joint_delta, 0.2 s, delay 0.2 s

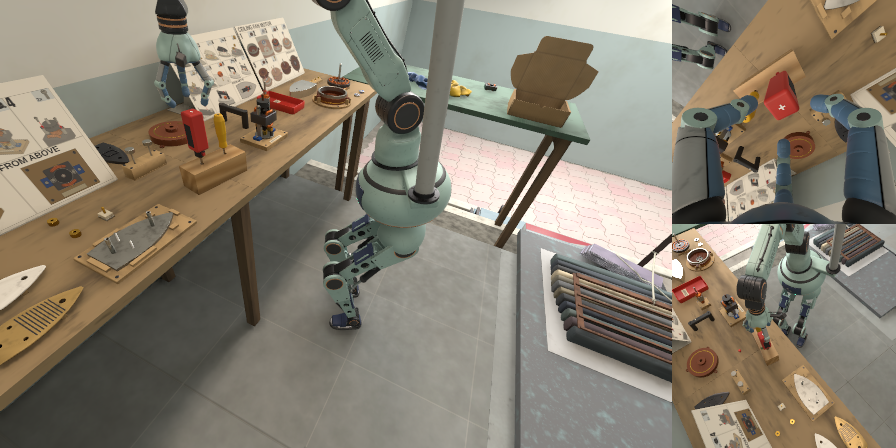R joints -15 25 64 -3 80 21, 544 133 1083, 1 -1 -100, 100 -10 2, 68, tips 0 -42 146, 37 21 147, -37 21 147. Torso joints 220. Base. Camera 193 950 1412, -7 -75 -66, -99 0 10

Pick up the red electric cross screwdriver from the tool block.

R506509496509501482499t500500500i500500500m500500500 B500500500
